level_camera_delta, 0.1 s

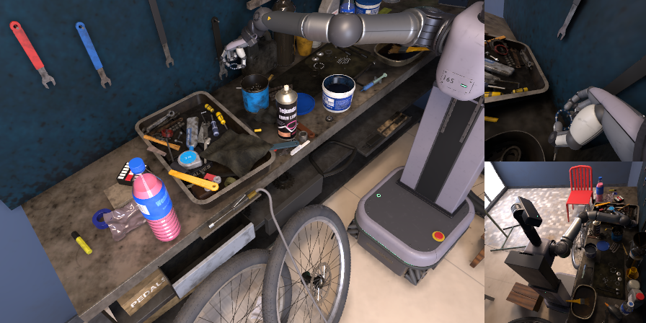R -106 744 1107, -14 96 -24, -92 -3 40, 17, tips 14 18 91, 14 58 92, 5 38 52, -9 37 47. Camera 1683, -7 74 66, 100 10 0

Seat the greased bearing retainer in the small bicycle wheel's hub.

R509456448500501508485t500504498i501494498m500500501r500500500
